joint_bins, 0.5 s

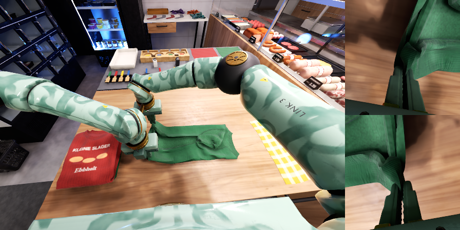R joints 101 -9 -116 67 -102 84 -131, 481 67 891, 0 -7 -100, 0 100 -7, 5. L joints 102 27 -116 131 99 -77 127, 315 80 897, -2 -8 -100, 2 -100 8, 3. Torso joints 322. Base. Head -4 52. Camera 148 -5 1351, 62 -4 -78, -7 -100 0

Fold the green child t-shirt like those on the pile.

149 160 136 169 132 129 132 10 152 98 145 115 172 121 136 0 128 128 128 128 128 128
